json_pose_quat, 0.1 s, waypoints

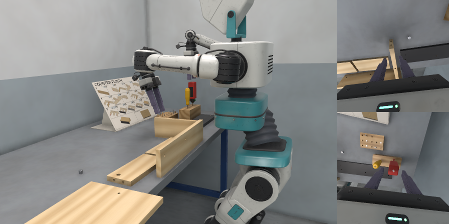R 453 -472 256, -1 0 -100, -2 -100 0, 66. L 440 -3 138, -33 1 -94, -1 -100 -1, 44. Base. Camera -191 1170 420, 43 -87 -21, -90 -44 -3
{"right": {"position": [0.453, -0.472, 0.256], "rotation": [0.000, 1.000, -0.010, -0.006], "gripper": 0.066}, "left": {"position": [0.440, -0.003, 0.138], "rotation": [0.004, -0.986, 0.003, 0.167], "gripper": 0.044}, "base": [0.000, 0.000, 0.000]}

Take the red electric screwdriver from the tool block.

{"right": {"position": [0.453, -0.472, 0.253], "rotation": [0.001, 1.000, -0.010, -0.005]}, "left": {"rotation": [0.006, -0.986, 0.004, 0.167]}}
